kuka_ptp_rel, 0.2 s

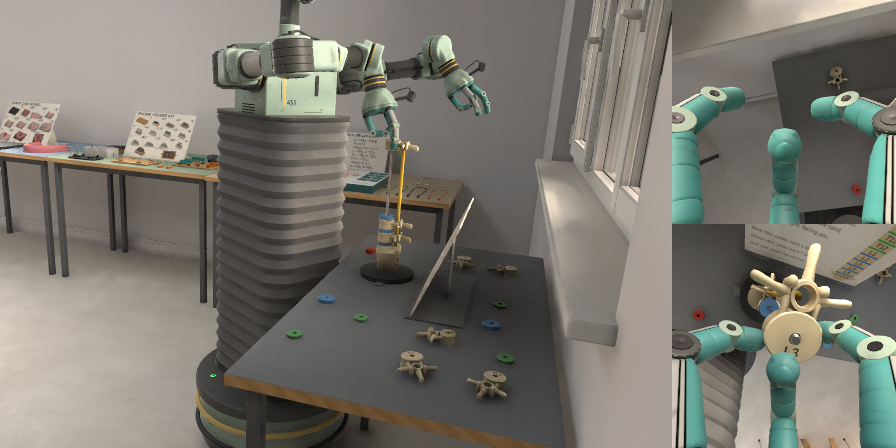R joints 95 14 -86 116 116 -114 -147, 446 20 358, 31 6 -95, 28 -96 3, 38, tips 0 -25 135, 27 21 148, 18 -11 95. L joints 121 75 -104 133 108 -114 -129, 447 410 437, 52 28 -81, 69 -70 20, 50, tips 0 34 139, 39 -23 147, 18 11 95. Torso joints 448. Base. Camera 1461 -1083 523, -71 66 -25, 67 74 5

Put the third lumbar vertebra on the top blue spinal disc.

R: PTP_REL {A1 -3.61, A2 1.63, A3 0.00, A4 3.76, A5 -7.35, A6 1.08, A7 2.17}
R: GRIP(22.7)
L: GRIP(50.1)
